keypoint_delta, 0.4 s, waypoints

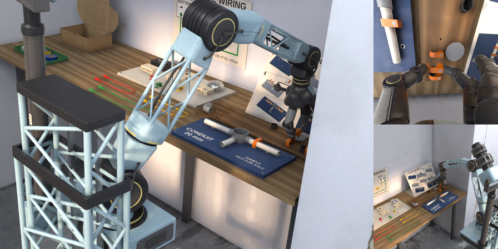R 431 812 1712, 8 99 7, 69 -11 72, 31, tips 0 -29 175, 30 97 175, 0 25 178, -30 95 176. Base. Camera 896, 2 43 90, 100 -5 0

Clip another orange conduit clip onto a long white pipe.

R389495512554494552531480528t500510497i500498501m500487496r500500500
